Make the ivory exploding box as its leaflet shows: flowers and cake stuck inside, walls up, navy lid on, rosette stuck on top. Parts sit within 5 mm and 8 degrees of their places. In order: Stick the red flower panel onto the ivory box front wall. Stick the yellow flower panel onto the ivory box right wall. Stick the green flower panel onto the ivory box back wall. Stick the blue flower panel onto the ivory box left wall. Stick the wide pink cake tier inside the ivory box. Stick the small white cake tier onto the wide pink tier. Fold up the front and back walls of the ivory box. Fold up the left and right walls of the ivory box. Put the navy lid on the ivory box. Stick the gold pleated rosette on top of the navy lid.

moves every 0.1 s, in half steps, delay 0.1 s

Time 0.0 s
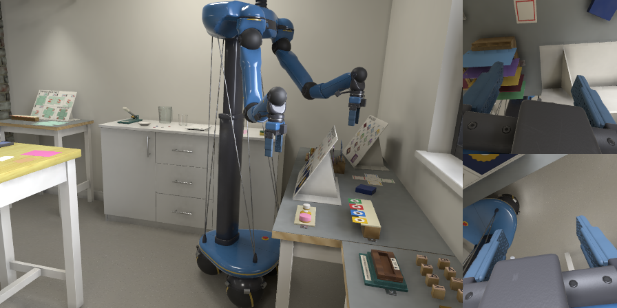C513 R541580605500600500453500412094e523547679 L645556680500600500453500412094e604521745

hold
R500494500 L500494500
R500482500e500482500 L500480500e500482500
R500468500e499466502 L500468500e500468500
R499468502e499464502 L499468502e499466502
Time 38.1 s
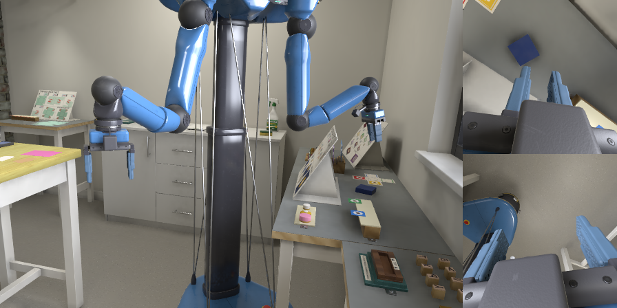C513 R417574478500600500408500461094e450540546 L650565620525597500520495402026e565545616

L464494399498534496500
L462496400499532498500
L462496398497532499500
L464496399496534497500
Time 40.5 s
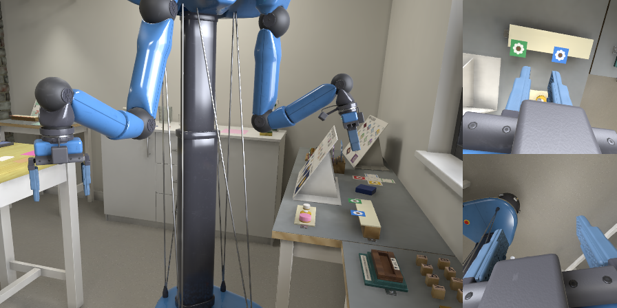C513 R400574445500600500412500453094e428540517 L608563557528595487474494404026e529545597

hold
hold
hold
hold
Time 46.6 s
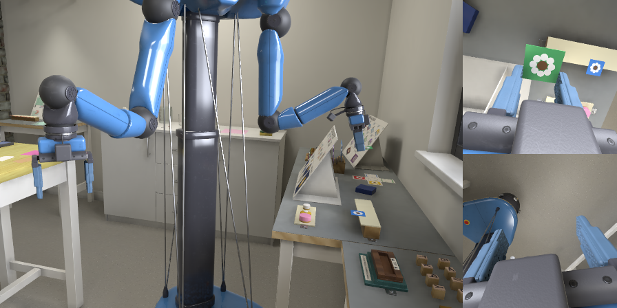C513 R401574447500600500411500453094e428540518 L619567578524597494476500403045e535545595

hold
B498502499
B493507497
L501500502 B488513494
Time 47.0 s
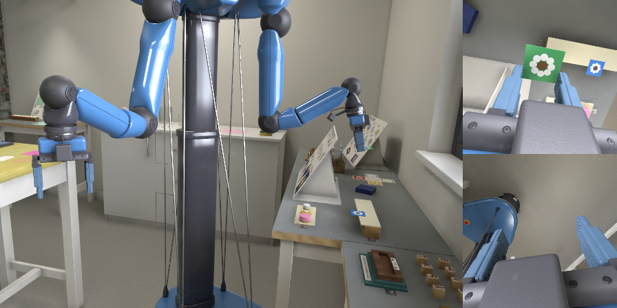C513 R401574447500600500411500454094e428540518 L619567578524597495476501403045e535545596

L502500506500500500500 B484518492
B481523491
B477527489
B473531487
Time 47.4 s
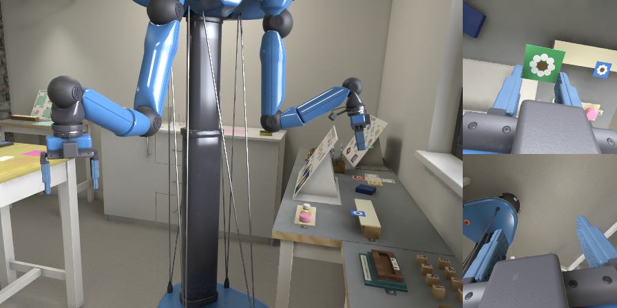C513 R401574458500600500410500456094e430540528 L623567584524597495474501403045e539545604

B471534486
B470536485
B468537484
B466539483
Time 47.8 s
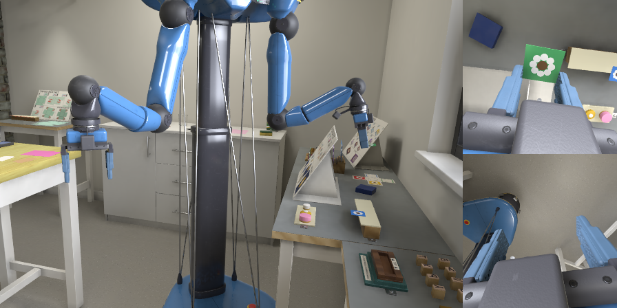C513 R403574479500600500409500459094e435540549 L630567596524597493470501405045e547545619

B466539483
B467539484
B468537485
B470535485
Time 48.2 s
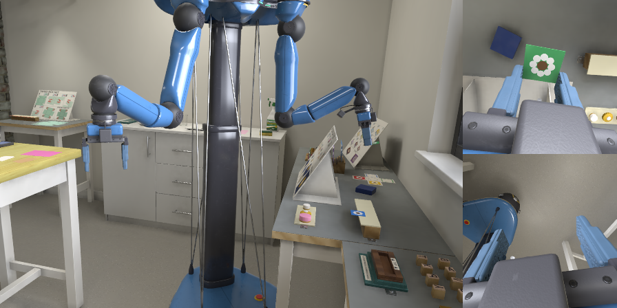C513 R407573505500600500407500464094e442540572 L639567610524597492465501406045e557545637

B473532486
L498500497 B475529488
B478525490
B482521491
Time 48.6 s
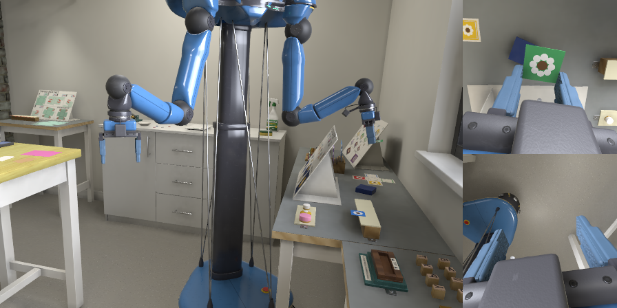C513 R410573526500600500405500468094e448540591 L647567621523597491461501408045e566545651

B486516493
B491510495
B496505498
hold
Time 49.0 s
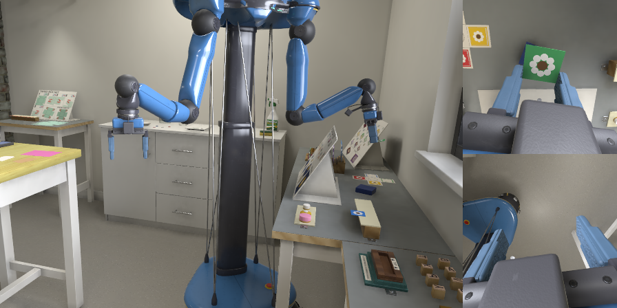C513 R413573537500600500404500470094e452540601 L651567627523597490459501409045e571545658

hold
hold
hold
hold
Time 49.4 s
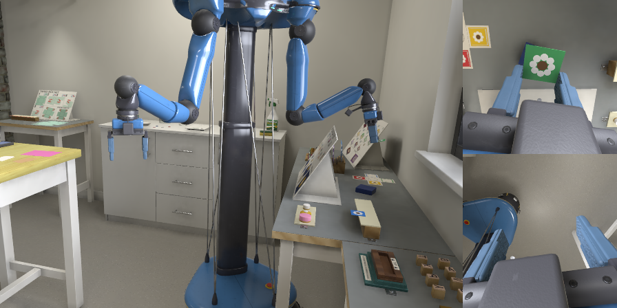C513 R412574536500600500404500470094e452540601 L651567626523597491459501409045e571545658

L508498528500498500500
L518494553501498497500
L524492575502496496500
L530492590504494495500
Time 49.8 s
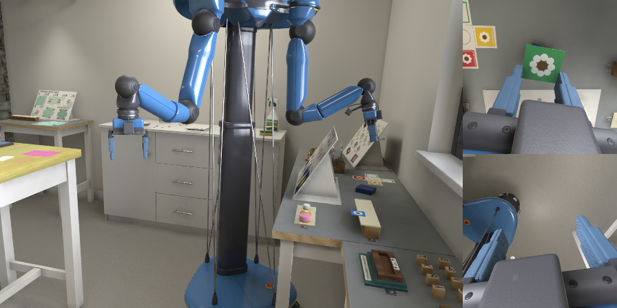C513 R413573537500600500404500470094e452540601 L653566632524597491459501409045e571545659

L536496596504494495500
L543502596503494498500
L550510596504494502500
L552516592504494507500
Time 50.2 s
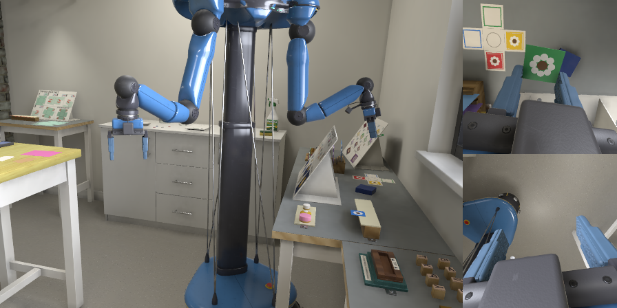C513 R412574536500600500404500470094e452540601 L661566652527596493463504407045e574545659

L553520590504496509500
L555524588503496512500
L555526586503494512500
L558530582503494512500
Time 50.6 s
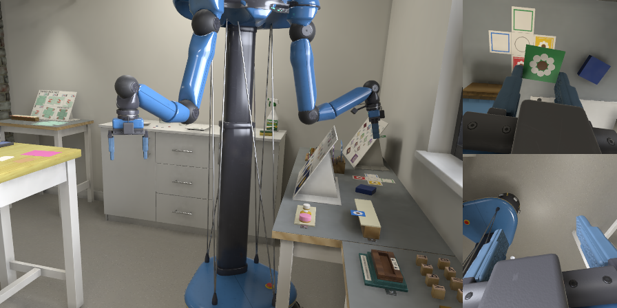C513 R413574536500600500404500470094e452540601 L672570672520598495466502406045e588543662

L557538577503496515500
L556548569503496515500
L551566550503494512500
L542582525504494509500
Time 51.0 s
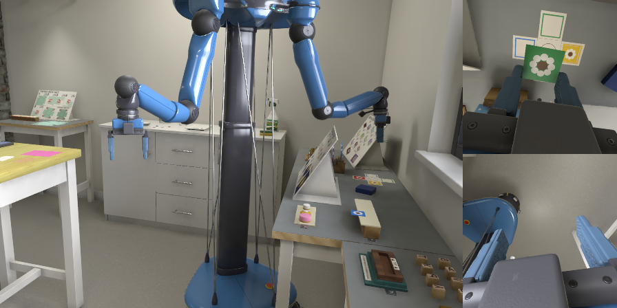C513 R413574536500600500404500470094e452540601 L684579689509600497470500405045e605538669

L526590493504496507500
L511592465503496505500
L499588451502496503500
L496580450501498502500
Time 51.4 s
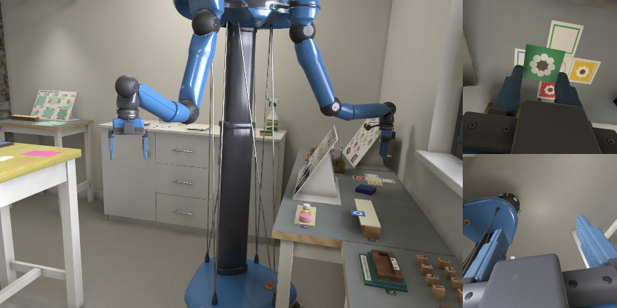C513 R413573537500600500404500470094e452540601 L691599689502600499473500404045e612534670

L497564459501498502500
L499544472
L500522486
L498506494498500501500
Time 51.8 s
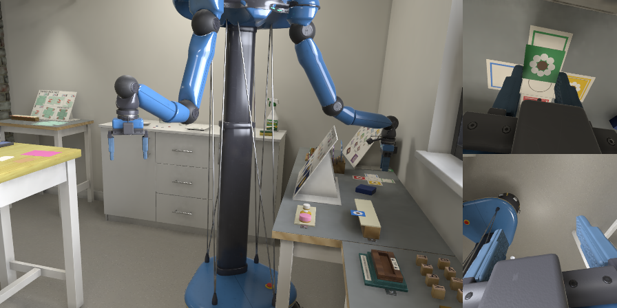C513 R413574536500600500404500470094e452540601 L690613681500600500475500403045e614534667

hold
hold
L499520498
L501540497
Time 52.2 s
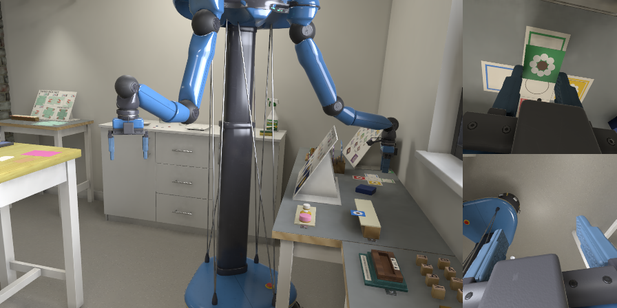C513 R413574536500600500404500470094e452540601 L690614680500600500475500403045e614533667

L502544496
L503536498
L500526500
L500516500500500500510
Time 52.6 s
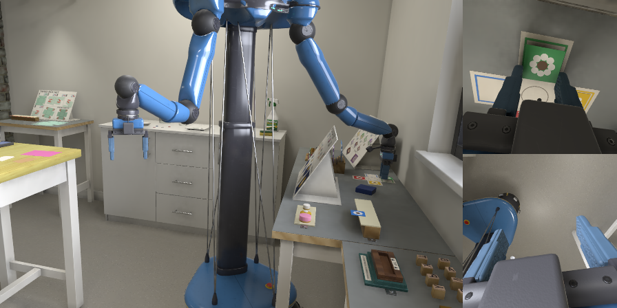C513 R413574536500600500404500470094e452540601 L690623679500600500475499403045e619531667

L497508499500500500508
hold
hold
L503500501
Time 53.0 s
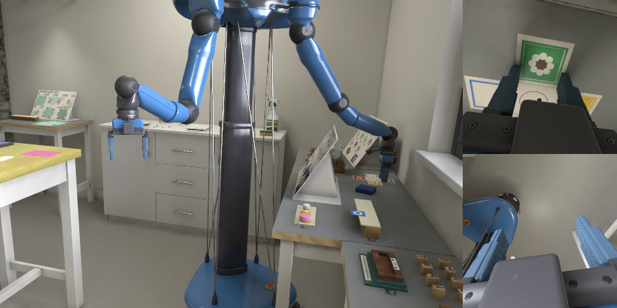C513 R413574536500600500404500470094e452540601 L690625679500600500475500403055e620530667

L509494499
L515488497
L518492495
L520498494
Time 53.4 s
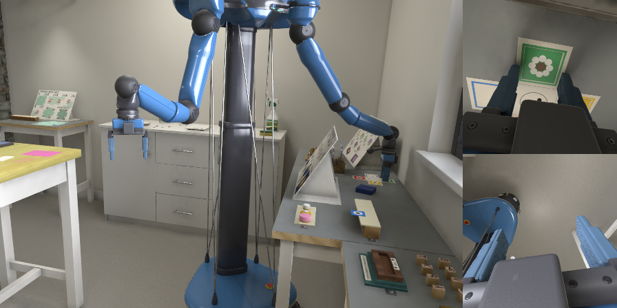C513 R413574536500600500404500470094e452540601 L692624679500600500475500403053e621529667

hold
L503498498
hold
L500498500500500500473
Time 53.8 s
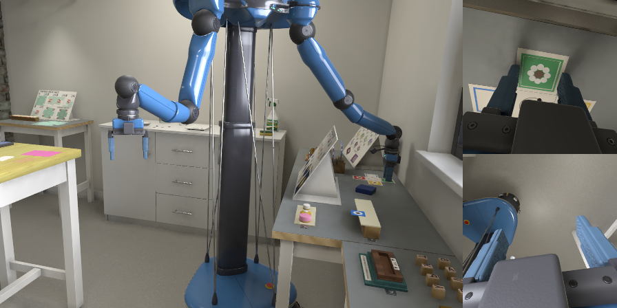C513 R413574536500600500404500470094e452540601 L695623678500600500475500403053e625526668

hold
hold
hold
hold
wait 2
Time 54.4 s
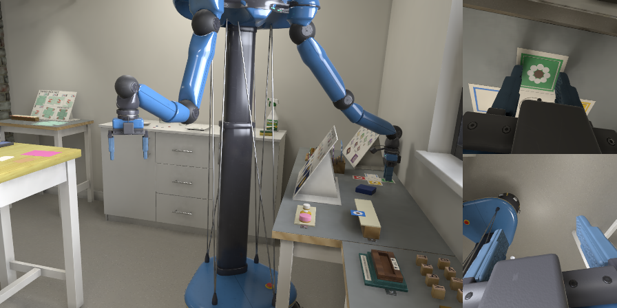C513 R413574536500600500404500470094e452540601 L695623678500600500475500403039e625526668

hold
L500502500
L500506500
L500508500
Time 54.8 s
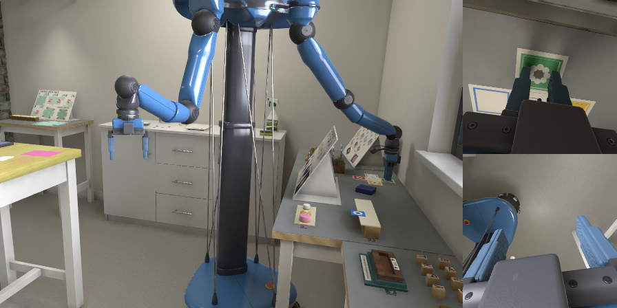C513 R413574536500600500404500470094e452540601 L694624678500600500475500403026e626526668

L500508500
L500508500
hold
hold
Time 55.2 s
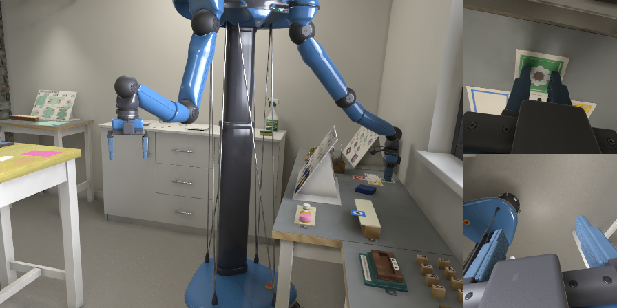C513 R412574536500600500404500470094e452540601 L695625678500600500475500403026e628524668

hold
L499480503
L498452508500500500529
L493430526
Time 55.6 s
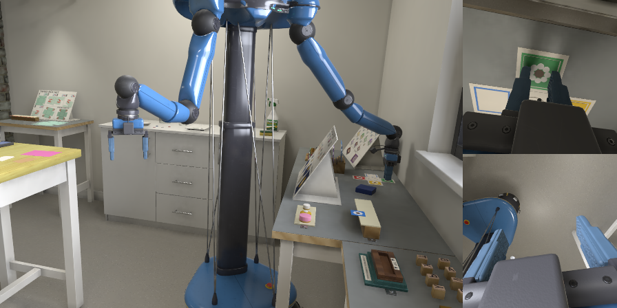C513 R413574536500600500404500470094e452540601 L695622679500600500475500403026e625526668

L485422547
L484420563
L481420570
L476418566
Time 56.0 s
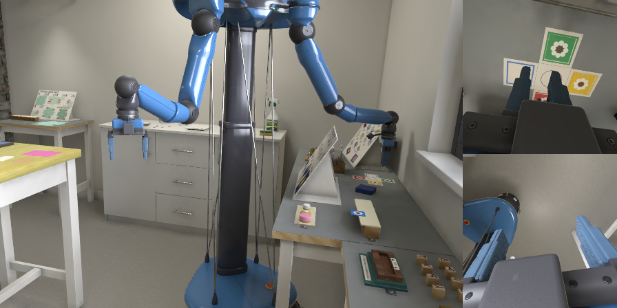C513 R413574536500600500404500470094e452540601 L692604689500600500475500403026e616532670

L469416551
L454422510500498500500
L440432470497498499500
L434448438494500499500
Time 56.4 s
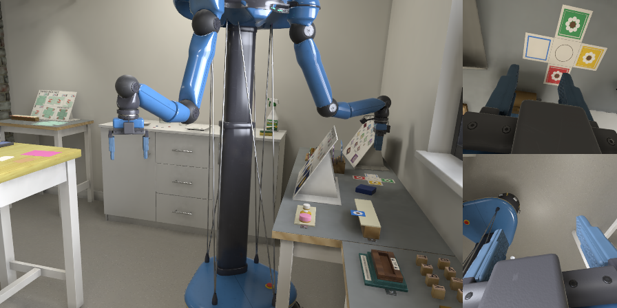C513 R413573537500600500404500470094e452540601 L683587696501600499476499403055e609536672

L438464419494500499500
L441478409496500500500
L445486404496500500500
L447488403494500499500
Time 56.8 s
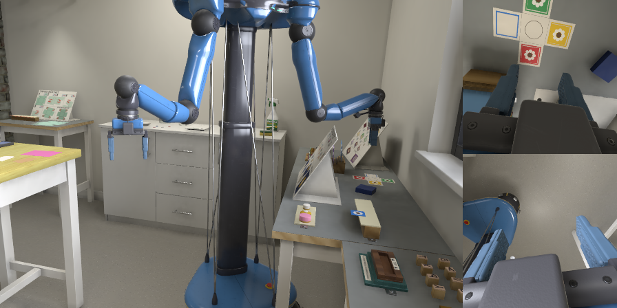C513 R412574536500600500404500470094e452540601 L670580678503600496476497403055e595542665

L447488403494500499500
L447488403494500499500
L445490404494500499500
L445490404494500499500
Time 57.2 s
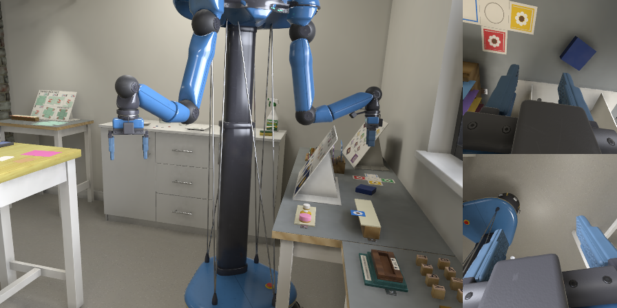C513 R413574536500600500404500470094e452540601 L659577656504600493476494403055e582544659

L447488403494500499500
L447488403494500499500
L447490403494500499500
L450490404494500499500
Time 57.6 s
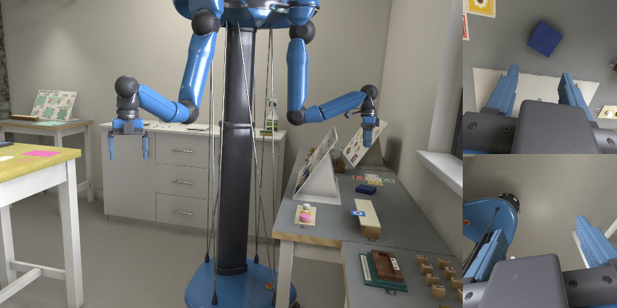C513 R413574536500600500404500470094e452540601 L647575635506599490476492403055e572545658

L448488405494500499500
L447488403494502499500
L446488402494502499500
L447488403494500499500
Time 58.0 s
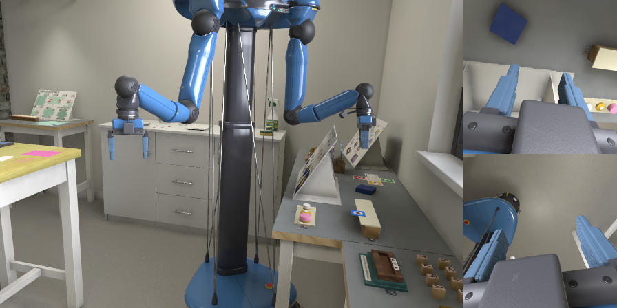C513 R413574536500600500404500470094e452540601 L636572614507599487475489404055e568545660

L449490402494500499500
L449494402493500500500
L450500401493500500500
L450508401494500499500
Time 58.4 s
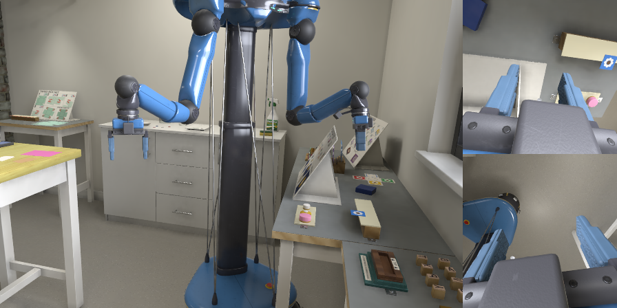C513 R413574536500600500404500470094e452540601 L624571592508598484475486404055e571545658

L452512400494500499500
L456522402498500501500
L458534406505500504500
L463544410509500506500
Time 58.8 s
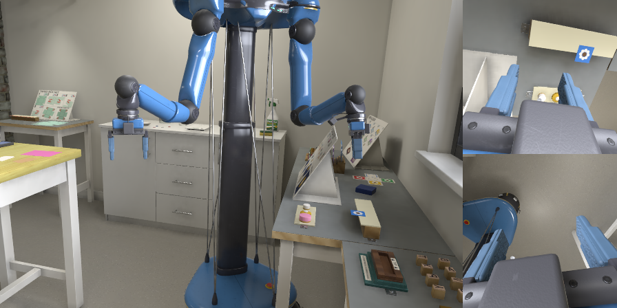C513 R413574536500600500404500470094e452540601 L614575571509598483475486404055e575545650

L468554414512500507500
L473564417512500507500
L477570424510500505500
L478570429509500506500
